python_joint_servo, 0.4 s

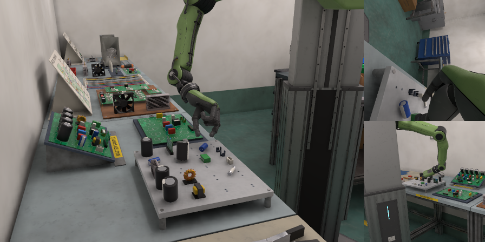R joints -58 58 80 46 -25, 191 -438 53, 71 -10 -70, 21 97 7, 15, tips 15 26 124, 15 68 125, 6 43 74, -10 40 66. Torso joints 851. Base. Camera 1121 -442 414, -94 -7 -33, -7 100 -2
arm.servo_j([-1.016, 1.012, 1.401, 0.806, -0.428])
arm.gripper.move(0.015)
arm.move_thumb(0.015, 0.026, 0.124)
arm.move_index(0.015, 0.068, 0.125)
arm.move_middle(0.006, 0.043, 0.074)
arm.move_ring(-0.010, 0.040, 0.066)
torso.move(0.851)
base.move(0.000, 0.000, 0.000)

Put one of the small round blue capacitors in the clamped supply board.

arm.servo_j([-1.008, 0.991, 1.420, 0.739, -0.420])
arm.move_ring(-0.010, 0.040, 0.065)
